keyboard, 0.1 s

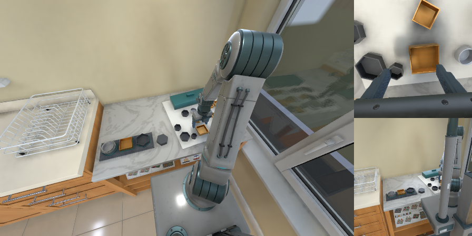R 153 632 467, 1 100 1, 95 -1 33, 82. Base. Head -15 51. Camera 735, 0 77 64, 100 0 0

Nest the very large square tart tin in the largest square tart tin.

> d6 f8 w1
